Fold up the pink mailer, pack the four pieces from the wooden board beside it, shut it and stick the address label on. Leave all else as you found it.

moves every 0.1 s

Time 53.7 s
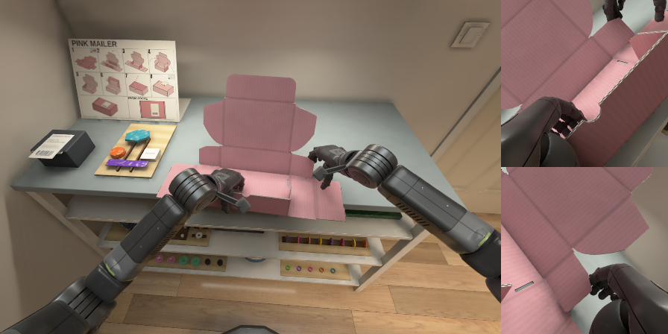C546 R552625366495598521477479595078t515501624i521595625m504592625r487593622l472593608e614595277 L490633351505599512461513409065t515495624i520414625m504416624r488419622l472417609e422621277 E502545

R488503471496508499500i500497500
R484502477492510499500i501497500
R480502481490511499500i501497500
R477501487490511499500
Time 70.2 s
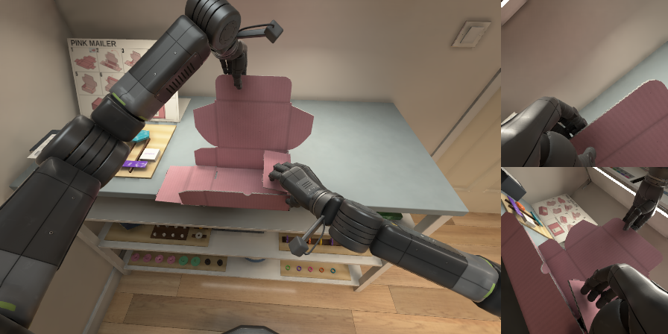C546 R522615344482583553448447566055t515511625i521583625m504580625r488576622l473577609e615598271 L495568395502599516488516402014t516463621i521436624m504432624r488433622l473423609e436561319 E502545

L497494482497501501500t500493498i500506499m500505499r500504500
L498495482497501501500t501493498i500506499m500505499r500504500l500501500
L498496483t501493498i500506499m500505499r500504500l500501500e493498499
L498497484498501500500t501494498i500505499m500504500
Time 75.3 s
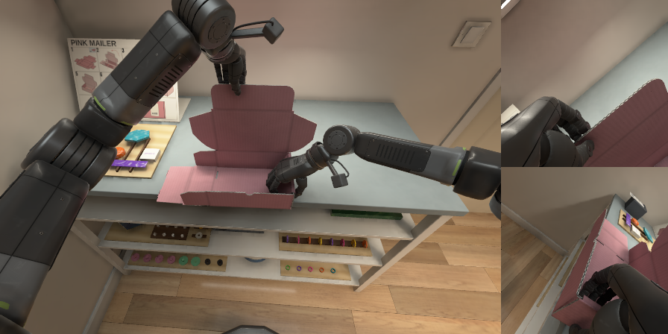C546 R527630351499600500400499507037t515523624i521575625m504576625r487579622l472574609e606563300 L494566380501600509485510402000t518454620i523443625m505444624r487445622l472435608e431562318 E502545

R502501499t500506499i500495499m500496500l500497500 Lt501471481i497524487l500501500
R502500499500500498500t500507499i500494499m500496500r500498500l500497500
R502499499t500508498i500493499m500496499l500497500
R501498500500500501500t500507498i500493499m500496499r500498500 L499503499t502471482i499523489l501501500
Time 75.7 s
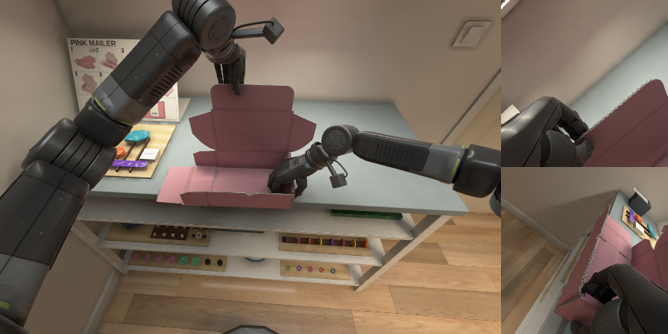C546 R528630350502600500400502507027t515529623i521570625m504572625r487577622l472570610e606562301 L494566380501600509485510402000t517454620i520443624m505443624r487445622l472436608e431562318 E502545

R502497500501500504500t501508498i500493499m500496499r500498500l500498500
R502497499501500505500t501509498i500492498r500498500l500498500
R502497499501500506500t501509498m500496499r500498500 Li498524488r501503499
R502497499500500506500t501510497i499490498m500495499r500497499
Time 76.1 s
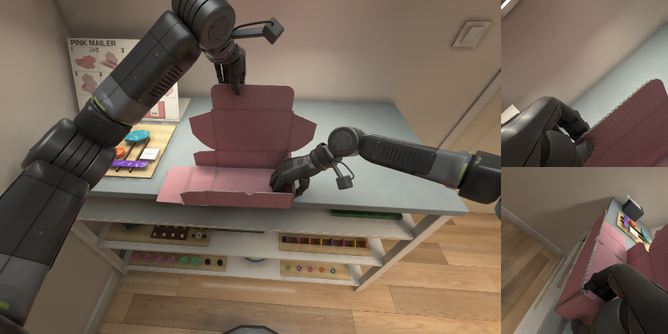C546 R529630350496600501400496507024t515531623i521569625m504570625r487575622l472568610e608564298 L494566380502600509485510402000t517454620i522442625m505443624r487445622l473437608e431562318 E502545

R502496499500500505500t501511497i499490498m500495499l500499500
R501497499500500504500t501512497i499489498m501494499r500498500
R501497499501500504500t502513496i500488497l500498500
R501497499500500503500t502515496i500487497m501493498r500498500
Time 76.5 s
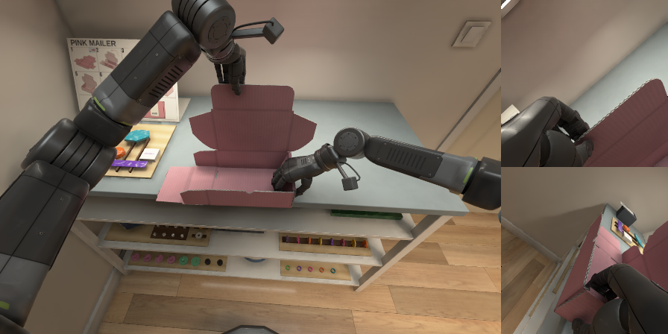C546 R529629350489599501401489507023t515531623i521569625m504570625r487572621l472567610e610566296 L494566380502600509485510402000t517454620i521442625m505443624r488445622l473437608e431562318 E502545

R500497498500500502500t502516495i500486496m500492498r500497500l500498499
R500497499t502517495l500498499
Rt502518494i499485496m500492498r500498500
Rt502520493i499484495m500491497r500497500
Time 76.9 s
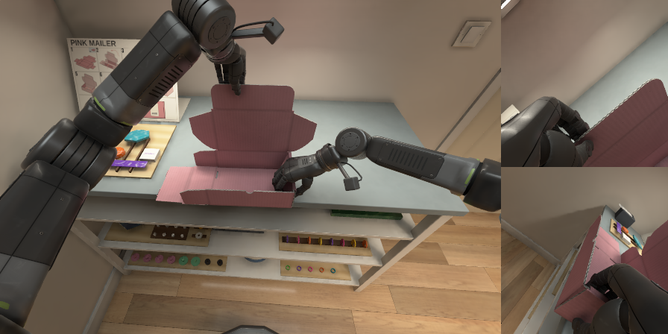C546 R530629350488599501401488507020t515532623i521567625m504568625r487569621l472566609e610567296 L494566380502600510485510402000t517454620i521442625m505443624r488445622l473437608e431562318 E502545

hold
Rt503522492i499484495m500491497r500497499
Rr500497499l501499500
R498498499t503523491i499485495m500492497l500499500
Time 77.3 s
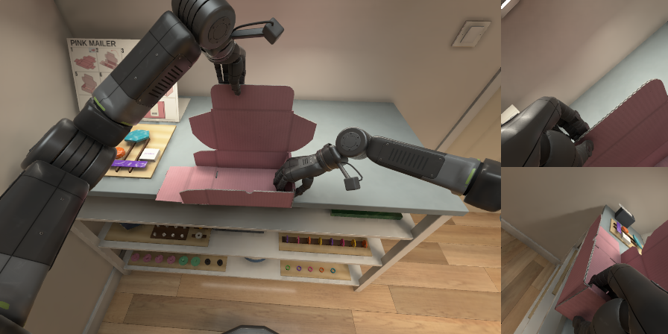C546 R530629350488599501401488507013t515535623i521563624m504564624r487566620l473565609e610567296 L494566380501600510485510402000t517454620i521442625m505443624r488445622l473437608e430562318 E502545

R496497498t503524490i499485495m500492497e499496502
R496496498t503524490i499484495r500498500
R496496498t503525489m501492497l500499500
Rt503526488i500484494r500498500
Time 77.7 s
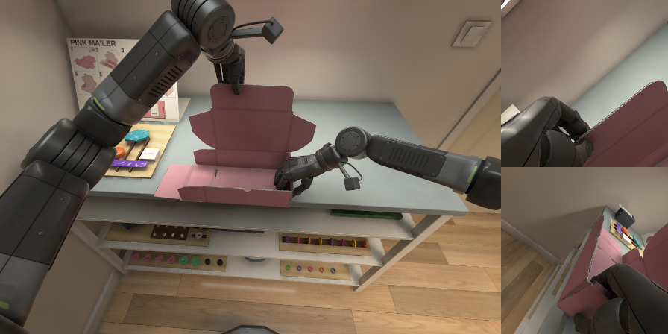C546 R529628350488599501401488507006t516539622i520559624m504560623r488564620l473564609e611565296 L493566380501600510485510402000t517454620i521443625m505443624r488444623l473437608e430562318 E502545

Rt503525488i500484494m501493498r500498500
Rt503525488i499484494m500493498r500498500l500499500 Lr501505498
Rt503526488i499483494r500498500
R498498497t503528486i499482492m500492497r500498500 L500503496
R498498494500499500500t503529485i499481492r500497500l500499500 L499503492
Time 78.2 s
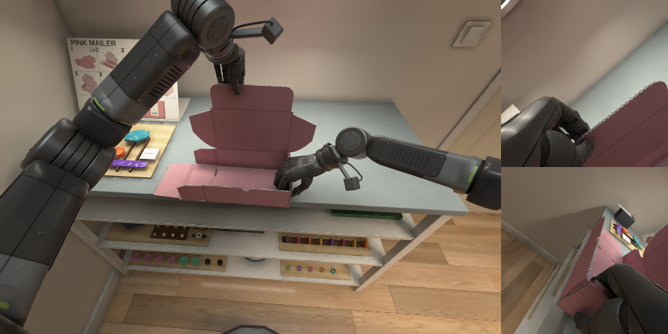C546 R529628350488599501401488507003t516540622i521558624m504559624r488561620l473563609e611565296 L493566380501600510485510402000t517454620i521443625m505443624r488444623l473437608e430562318 E502545

R498499491500498500500t504530484i498480491m500490496 L499503489499499500500
R499499491t504531484i499479491r500497499 L498503489499498500500
R498500494500500494500t505531483i502477490m501489495r501497499l500499500 L498503492
R496502497499501487500
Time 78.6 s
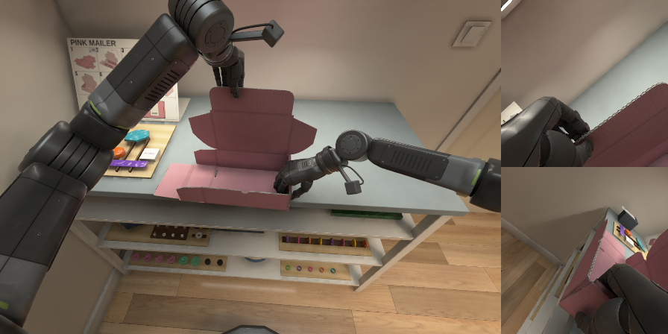C546 R529628347490600501401490506003t514541622i517559625m503559624r488559620l473562609e611564296 L493566376502600510486510402000t517454620i521443624m505443624r488443623l473437608e429563317 E502545

R495502499499501488500t505529485i503478491 L498503498499499500500
Rt502525488i499482493m500492497r500499500
Rt501513495i501492497m500497499
Rt501502499i503500500m500501500
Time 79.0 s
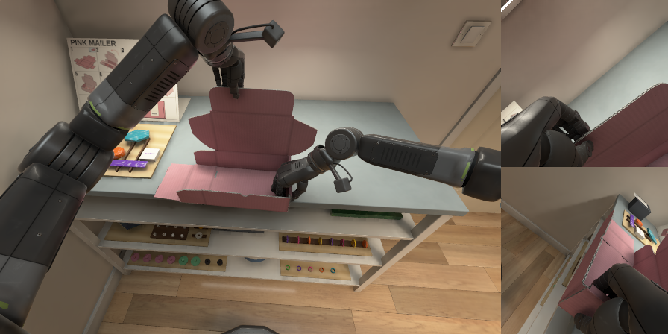C546 R528629347501600500400501507004t515539623i518558625m504558624r488558620l473562609e608561299 L493566376502600510486510401000t517454620i521443624m505443624r488443623l473437608e429563317 E502545

R499497499t501501499i501502500m500501500r500501500l500501500
Rt500502499i501500500
R500497499t500502499i501500500r500501500
Rt500500499i500501500m500501500r500502500l500502500
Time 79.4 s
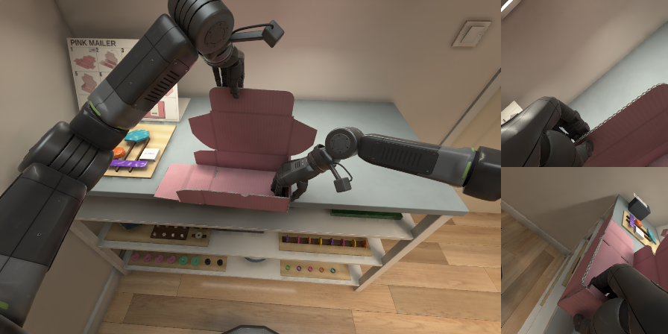C546 R528629347501600500400501507008t515537623i520560625m504560624r488559620l473563609e608561299 L493566376502600510486510401000t517454620i521443624m505443624r488443623l473437608e429563317 E502545

R499497499t500492500i500507500m500508500r500508500l500508500
R499497499500500501500t500488501i500509499m500510500r500509501l500506500
R499486499i501506500m500507501r500506501l500504500
R500470499t500495501i501501500m500501501e503485499
